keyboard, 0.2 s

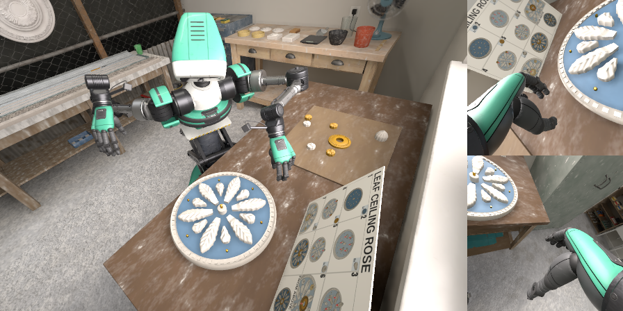R -482 466 624, 1 100 2, 11 2 -99, 96, tips 15 -12 123, 21 106 124, 4 107 126, -12 107 121, -28 104 102. L 104 599 537, 0 100 0, -24 0 97, 47, tips 15 -16 124, 23 -78 125, 6 -78 125, -10 -41 65, -22 -40 58. Base. Camera 1486, -7 68 73, 99 10 0

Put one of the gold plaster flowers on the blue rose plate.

L> d33 w35 q3 ring 0 0 1
